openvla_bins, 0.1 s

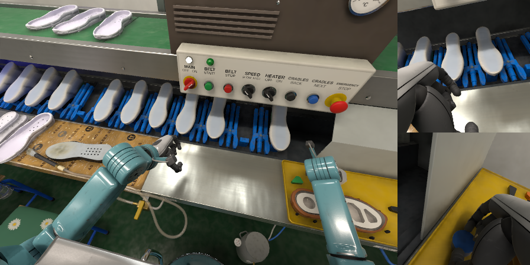R 449 164 625, 7 32 95, 98 14 -12, 18, tips 17 23 106, 17 69 108, 6 44 69. L -58 82 555, 50 52 69, 10 76 -64, 31, tips 16 -15 107, 16 -78 108, 7 -43 74. Base. Head 12 50. Camera 587, 0 -64 -77

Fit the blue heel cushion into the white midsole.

128 123 121 128 128 128 8 128 128 128 128 128 128 128 128 128 128 128 128 128 128 128 81 128 128 128 128 128 128 128 128 128 128 128 128 128 128
